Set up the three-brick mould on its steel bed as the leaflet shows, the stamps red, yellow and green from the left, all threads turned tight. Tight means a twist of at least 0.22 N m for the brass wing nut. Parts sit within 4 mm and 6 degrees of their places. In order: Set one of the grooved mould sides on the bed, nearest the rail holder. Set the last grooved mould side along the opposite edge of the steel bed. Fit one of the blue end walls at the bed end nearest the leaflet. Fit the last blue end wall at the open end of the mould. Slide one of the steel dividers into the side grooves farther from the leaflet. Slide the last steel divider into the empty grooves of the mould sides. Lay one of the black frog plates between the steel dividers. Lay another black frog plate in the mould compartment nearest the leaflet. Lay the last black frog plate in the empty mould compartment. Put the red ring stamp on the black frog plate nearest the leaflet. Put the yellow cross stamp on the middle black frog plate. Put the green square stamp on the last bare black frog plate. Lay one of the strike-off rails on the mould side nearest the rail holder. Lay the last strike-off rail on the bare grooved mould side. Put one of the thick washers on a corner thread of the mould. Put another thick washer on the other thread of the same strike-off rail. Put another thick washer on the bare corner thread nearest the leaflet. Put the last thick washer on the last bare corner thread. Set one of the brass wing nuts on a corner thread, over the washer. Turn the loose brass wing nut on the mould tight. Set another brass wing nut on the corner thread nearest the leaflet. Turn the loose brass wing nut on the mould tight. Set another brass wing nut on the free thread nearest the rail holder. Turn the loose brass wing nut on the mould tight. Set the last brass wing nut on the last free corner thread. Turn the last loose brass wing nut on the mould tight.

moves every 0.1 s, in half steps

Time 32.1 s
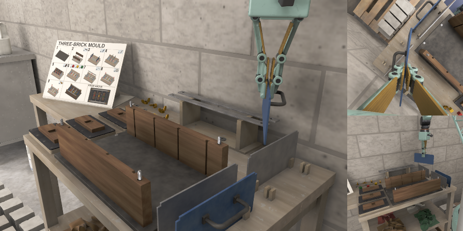C520 R554548423499600503403498526003e462405378

R398490544500438500500
R396494543500438500500
R401496544500438503500
R401498544500436503500
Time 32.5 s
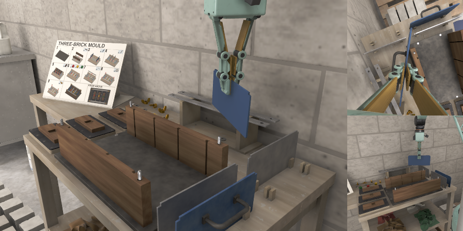C520 R530547434499600503403500475003e448396382

R401498544500436503500
R401498544500436500500
R401496544500436500500
R401498544500436500500
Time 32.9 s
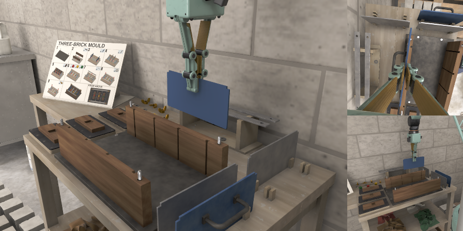C520 R510548443501600502425502434003e437391386

R401498544500436503500
R401498544500436503500
R401498544500436503500
R401498544500436503500
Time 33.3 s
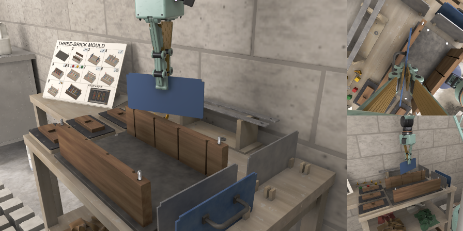C520 R489549452500600501464501407003e426387390

R401498544500436503500
R401498544500438503500
R396498546501442501500
R395502547501448501500
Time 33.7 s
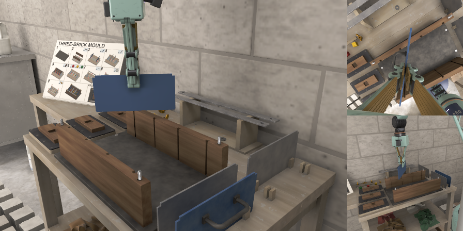C520 R468550461501600501507501400003e415384394

R395504547500448503500
R403508544500444503500
R416512537500440503500
R439514526500442503500
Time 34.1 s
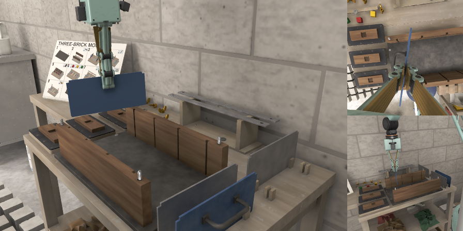C520 R449553469501600500547499412003e405383399

R462516518500450503500
R483516508500468503500
R494512503500486503500
R500502500501496501500
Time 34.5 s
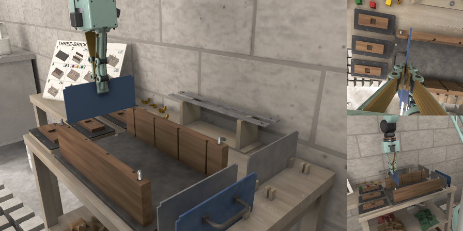C520 R446556470500600500564500423003e404385402

hold
hold
hold
R500496500
R500498500
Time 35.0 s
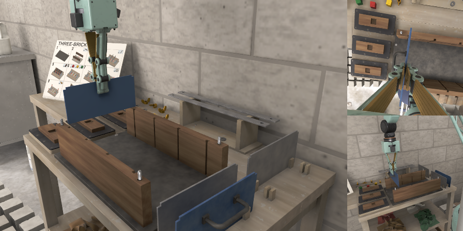C520 R446556470500600500564500423003e405385402

R499502499501500501500
R500502497
R500502497503500500500
R500502500
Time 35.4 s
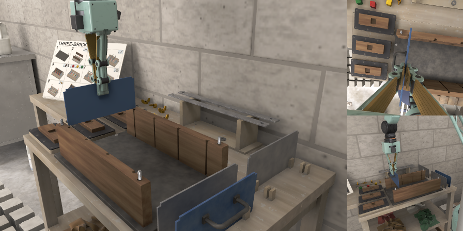C520 R446558470500600501564501423003e405385402

R500504500
R500506500
R500506500
R500506500
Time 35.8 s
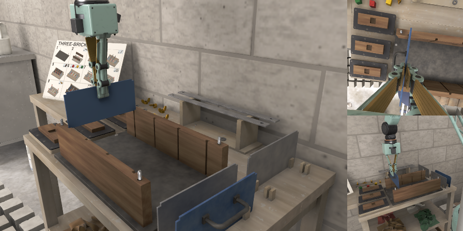C520 R446560470500600501564501423003e406386403

R500502500
hold
hold
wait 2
R499510499
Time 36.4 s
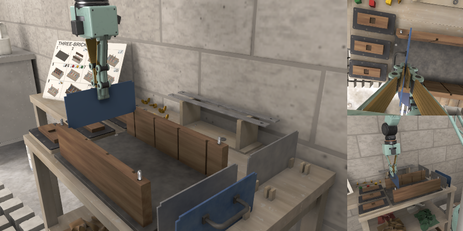C520 R446561470500600502564501423003e406386404

R499524499
R500540500
R501546499
R501552499
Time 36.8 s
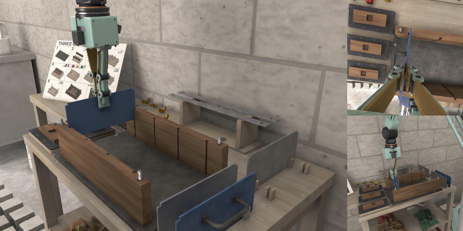C520 R446569470500600502564501423003e409390409

R500552500
R499552499
R500550500
R499538499
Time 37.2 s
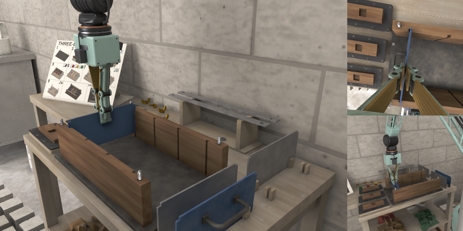C520 R446581470500600502564501423003e414396416

R500520500
R500506500
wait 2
R500496500
hold
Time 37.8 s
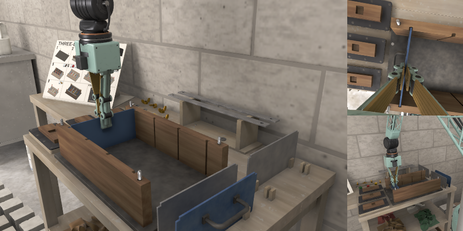C520 R446584470500600502564501423003e415397418

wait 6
R500500500500500500510
hold
hold
hold
hold
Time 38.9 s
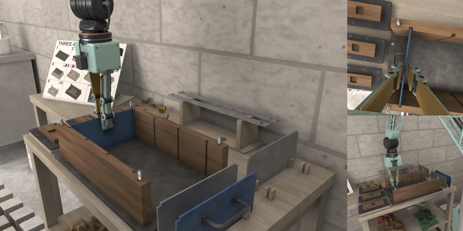C520 R446584470500600502564501423016e415397418

hold
R500498500
R500488500
R500472500
R500446497
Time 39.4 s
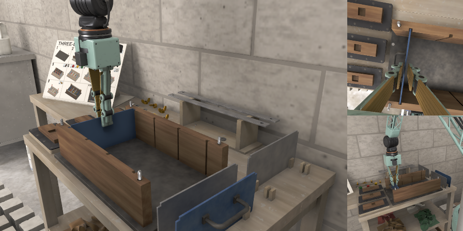C520 R446582470500600502564501423016e414396417

R506424492
R519412473500500503500
R534420452
R552442430
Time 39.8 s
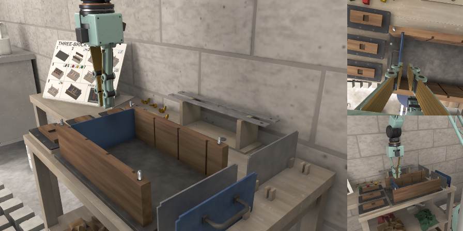C520 R451564464499600503564502423016e410387404

R562466417
R567486409
R567500409
R567506409
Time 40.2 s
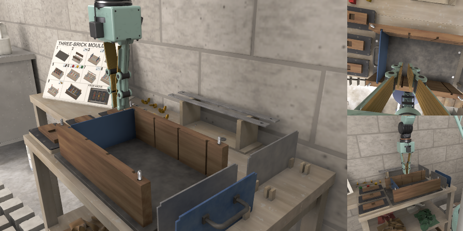C520 R464561446498600503564504423016e415383391

R567510409497500500503
R567510409
R569510407
R569512407
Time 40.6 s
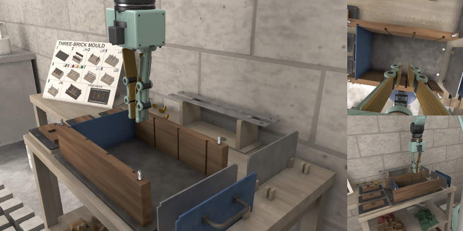C520 R478562427497600504564505423019e424383382

R567512409497500497500
R567512409
R566510407
R567510406496500499500
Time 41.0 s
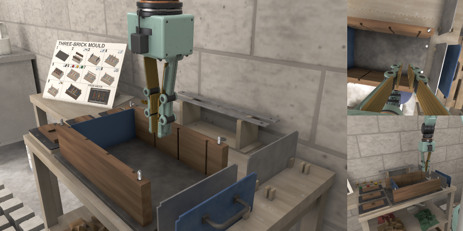C520 R492564409497600504564505423019e432384373

R569510407
R569512407
R567512409
R566514407
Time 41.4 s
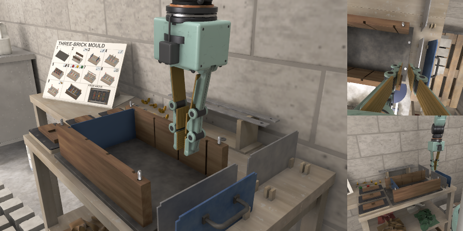C520 R504566393497600504564505424019e441387364

R567514409
R562518417499502499500
R553518428
R537518449
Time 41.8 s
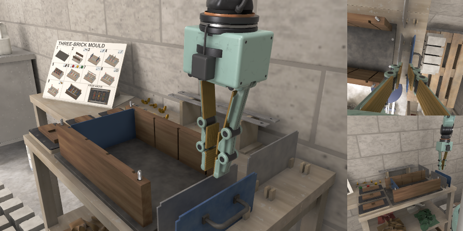C520 R517569376496600505564506423019e450390355

R520518472
R509512489
hold
R500500500
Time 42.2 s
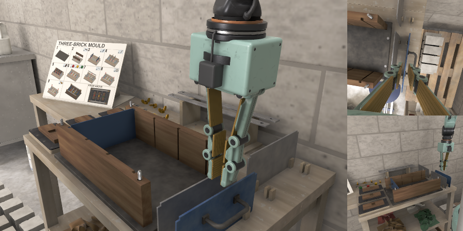C520 R519571372497600504564505423019e453392353

hold
hold
R499502499
R500510500
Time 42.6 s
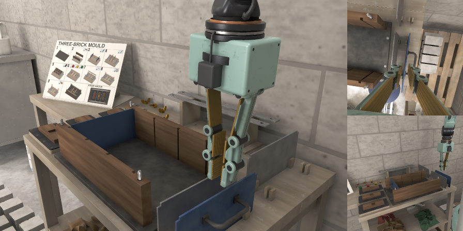C520 R519571372497600504564504423019e453392354

R500520500
R500532500
R499538499
R499538499
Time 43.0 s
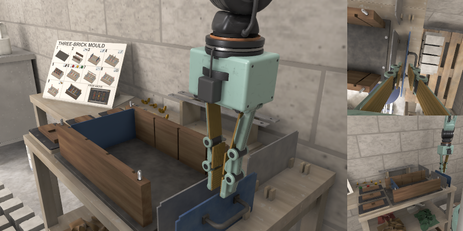C520 R519578372497600504564505423019e457395355

R499534501
R499532501
R499534501
R500528500
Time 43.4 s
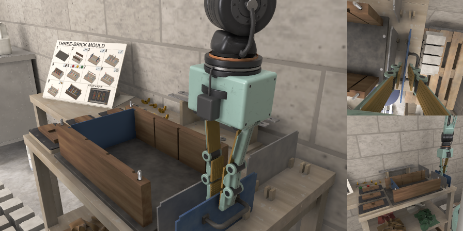C520 R519585372497600504564505423019e462399356

R500522500
R500512500
hold
hold
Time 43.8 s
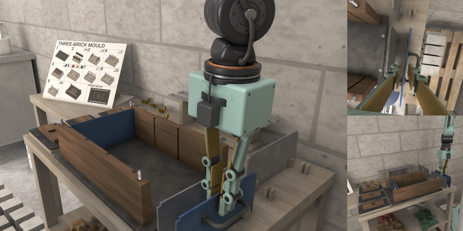C520 R519587372497600504564505423019e464400356

R500500500500500500481
hold
hold
hold
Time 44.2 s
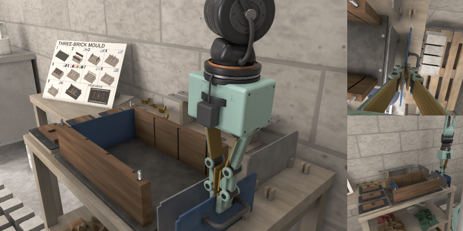C520 R519587372497600504564505423004e464400356

hold
hold
R500498500
R500486500
R500470500
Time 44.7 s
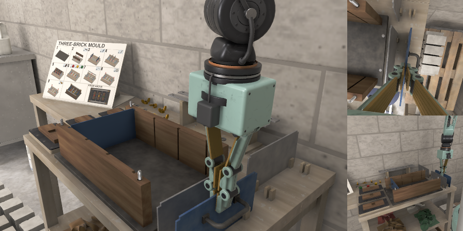C520 R519586372497600504564505423003e464400356

R500436500
R500406503
R499384504
R496382510499500499500
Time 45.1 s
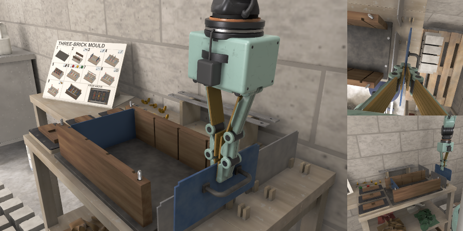C520 R519568373497600503563504423003e452392354

R483392528
R470406552499500499500
R456430575497498497500
R445452590
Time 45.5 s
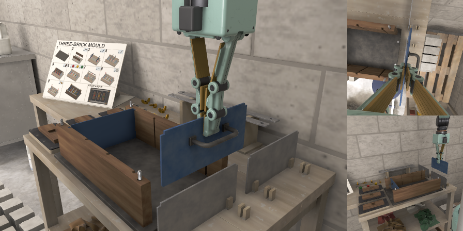C520 R512551384499600501564501423003e436382356

R440476598500500500500
R441490597501500501500
R447510589501500501500
R456526575501500501500
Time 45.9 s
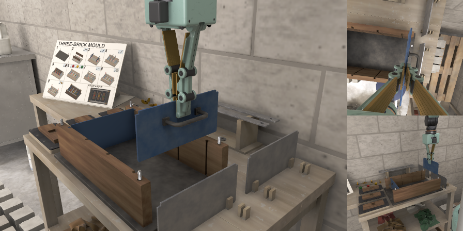C520 R502550401500600499564499423003e428380366

R473532546501500501500
R489528520
R500514503
R501504499
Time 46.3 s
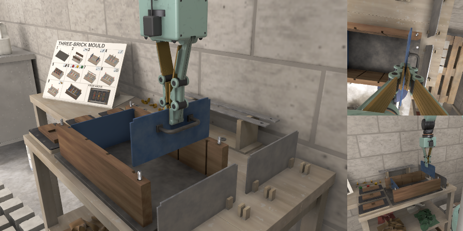C520 R498556408500600500564500423003e430383370

hold
hold
hold
R500498500
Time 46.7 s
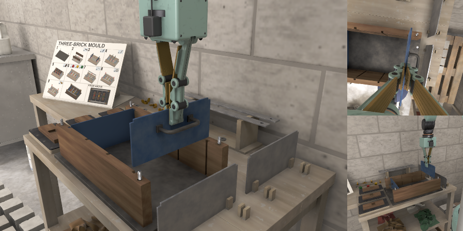C520 R498556408500600500564500423003e430383370

R500500500499498499500
R499502499
R497502500497500497500
R500502500
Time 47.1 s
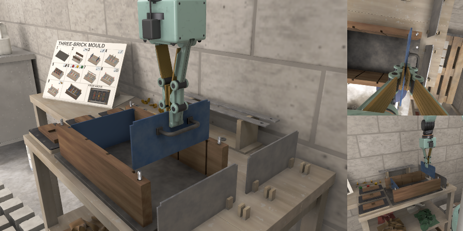C520 R498558407501600499564498423003e431383371

R499504501
R500506500
R499506499
R499504499
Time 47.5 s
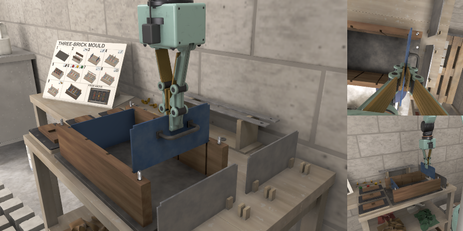C520 R498560408501600498564498423003e432384372

R500504500
hold
hold
hold
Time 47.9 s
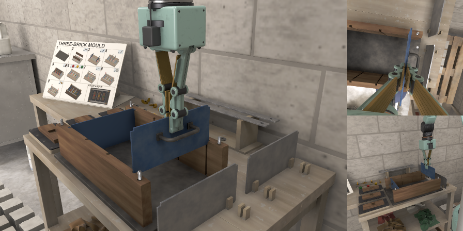C520 R498561408501600498564498423003e433384373

hold
R499508499
R499522499
R500540500
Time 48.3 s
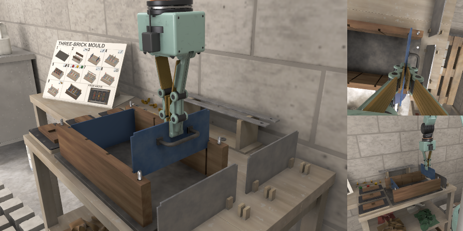C520 R498565408501600499564498423003e434385373

R500548500
R500552500
R499552499
R499550499
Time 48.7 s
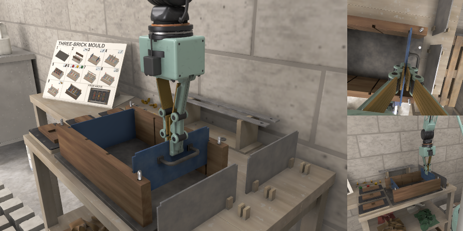C520 R498577408501600499564498423003e442391378

R499548499
R500536500
R500522500
R500506500
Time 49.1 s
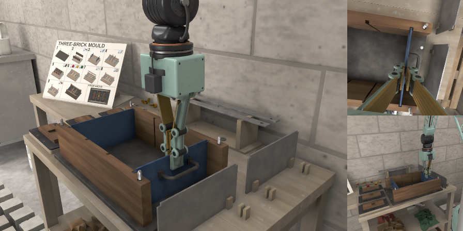C520 R498584407501600498564498423003e448396381

hold
hold
R499502499500500500510
hold
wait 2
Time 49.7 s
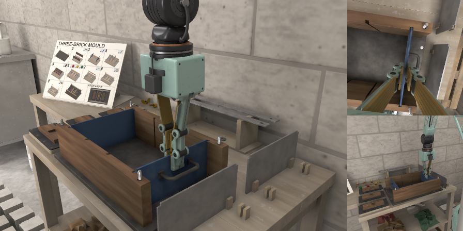C520 R498584407501600499564498423009e448396381

hold
hold
R500498500
R500488500
R500472500
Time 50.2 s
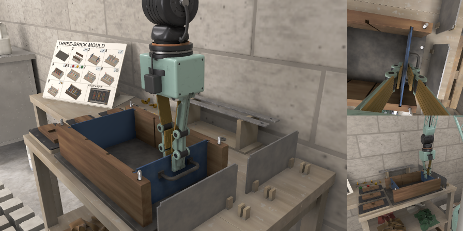C520 R498584407501600498564498423016e448395381

R500444500
R504422496
R513410476501500501500
R524418454501500501503
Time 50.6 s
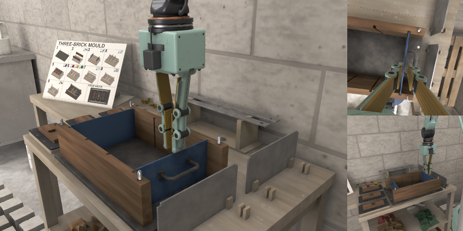C520 R499570406502600499564498423016e439388374

R537456427
R546498413500500503500
R550528411
R543534421
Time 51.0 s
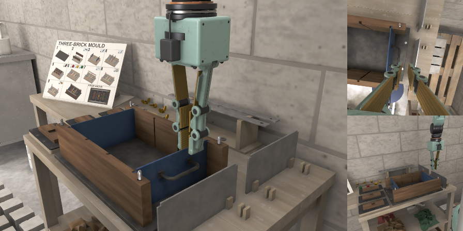C520 R507566390500600501564501423019e442387364

R526530446
R514528469
R504516490
hold
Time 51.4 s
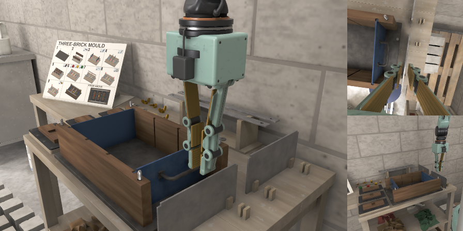C520 R511571382499600500564501423019e447390361

R500500500
hold
R501502499
R500510500
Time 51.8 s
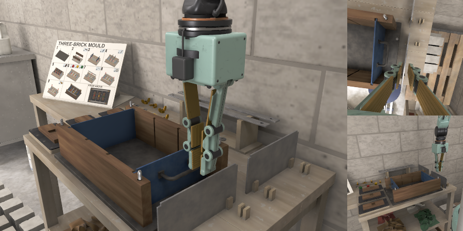C520 R511571382500600500564500423019e447390361

R500520500
R500532500
R500538500
R500540500
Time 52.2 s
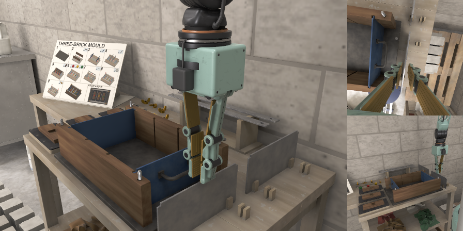C520 R511577382500600499564500423019e451393363

R499536501
R497534500
R500532500
R500528500
